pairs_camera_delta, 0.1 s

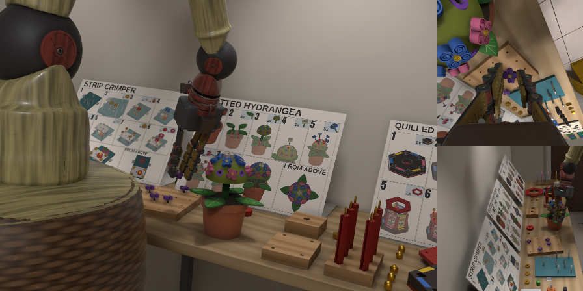R -88 52 1144, -30 81 50, -84 3 -55, 23. Base. Camera 412, 8 -98 -19

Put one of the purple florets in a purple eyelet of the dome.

position x=+9 y=-13 z=-21 rotation rx=+4.2 ry=+14.1 rz=+10.6 grip=-2 | base forward=+0 left=+0 turn_left=+0.0
